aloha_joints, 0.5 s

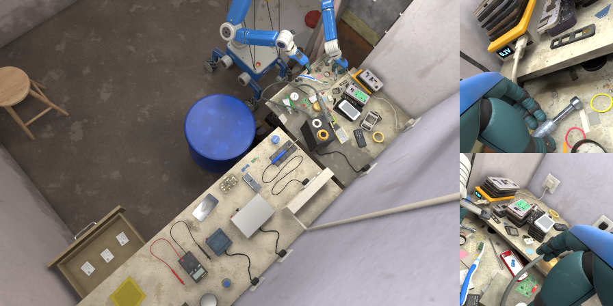R joints -4 27 -2 128 31 -74 14, 476 -220 276, 8 19 -98, 98 15 11, 96, tips 15 -12 123, 21 106 124, 4 106 125. L joints 34 2 -39 58 -13 -74 82, 615 48 87, 0 0 -100, -83 -56 0, 22, tips 15 -28 124, 21 -65 125, 4 -65 125. Torso joints 679. Base. Camera 832 -1260 1840, -16 25 -96, 70 71 6
[0.598, 0.038, -0.684, 1.004, -0.223, -1.289, 1.435, 0.23, 0.015, -0.028, 0.124, 0.021, -0.065, 0.125, 0.004, -0.065, 0.125, -0.069, 0.464, -0.043, 2.230, 0.540, -1.296, 0.237, 1.00, 0.015, -0.012, 0.123, 0.021, 0.106, 0.124, 0.004, 0.106, 0.125, 0.679, 0.000, 0.000, 0.000]

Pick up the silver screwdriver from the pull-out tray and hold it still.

[0.598, 0.037, -0.684, 1.000, -0.221, -1.286, 1.435, 0.06, 0.015, -0.037, 0.124, 0.021, -0.057, 0.125, 0.004, -0.056, 0.125, -0.068, 0.464, -0.044, 2.229, 0.540, -1.296, 0.237, 1.00, 0.015, -0.012, 0.123, 0.021, 0.106, 0.124, 0.004, 0.106, 0.125, 0.679, 0.000, 0.000, 0.000]
